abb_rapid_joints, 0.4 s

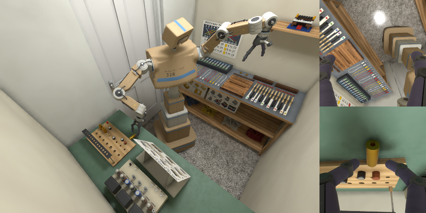R joints 62 59 -100 106 -75 -51 120, 302 -496 57, 19 -47 -86, 93 37 0, 44, tips 0 -30 146, 0 30 147. L joints 149 2 147 45 -44 113 -162, 388 436 623, 0 0 -100, 0 -100 0, 126, tips 0 75 146, 0 -74 147. Torso joints 602. Base. Camera 1111 -429 1227, -65 15 -74, 31 95 -7
T_ROB_R: MoveAbsJ [61.9,59.5,-100.5,106.5,-74.9,-50.7,119.9], vmax, fine, tool0;
T_ROB_R: g_MoveTo 43.6;
T_ROB_R: Set_thumb [0.0,-30.5,145.9];
T_ROB_R: Set_index [0.0,29.7,146.8];
T_ROB_L: MoveAbsJ [148.7,1.7,146.8,45.2,-44.3,112.6,-161.9], vmax, fine, tool0;
T_ROB_L: g_MoveTo 126.1;
T_ROB_L: Set_thumb [0.0,74.6,146.0];
T_ROB_L: Set_index [0.0,-74.1,146.5];
Set_torso [601.8];
Set_base [0.0,0.0,0.0];

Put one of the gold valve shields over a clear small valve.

T_ROB_R: MoveAbsJ [58.2,57.8,-101.6,101.8,-66.7,-52.2,114.2], vmax, fine, tool0;
T_ROB_R: g_MoveTo 43.4;
T_ROB_R: Set_thumb [0.0,-30.9,145.9];
T_ROB_R: Set_index [0.0,30.4,146.6];
Set_base [-0.1,0.1,0.0];
